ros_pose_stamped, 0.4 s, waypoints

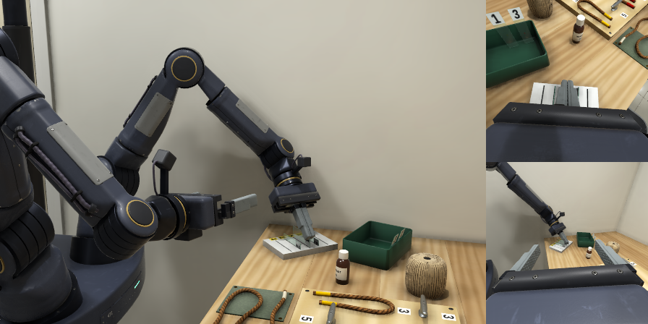R 426 -136 214, 39 92 -7, 92 -38 13, 110. L 559 175 48, 41 -56 -72, -80 -60 0, 0. Camera 622 -970 472, -18 96 -22, 98 19 0
right_pose: {position: {x: 0.4262, y: -0.1360, z: 0.2140}, orientation: {x: -0.582, y: -0.442, z: -0.592, w: 0.338}}
right_gripper: {position: 0.1100}
left_pose: {position: {x: 0.5595, y: 0.1754, z: 0.0480}, orientation: {x: 0.828, y: -0.417, z: 0.334, w: 0.170}}
left_gripper: {position: 0.0000}

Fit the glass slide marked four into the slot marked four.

right_pose: {position: {x: 0.4268, y: -0.1355, z: 0.2142}, orientation: {x: -0.582, y: -0.443, z: -0.592, w: 0.338}}
left_pose: {position: {x: 0.5420, y: 0.1625, z: 0.0646}, orientation: {x: 0.826, y: -0.420, z: 0.334, w: 0.171}}
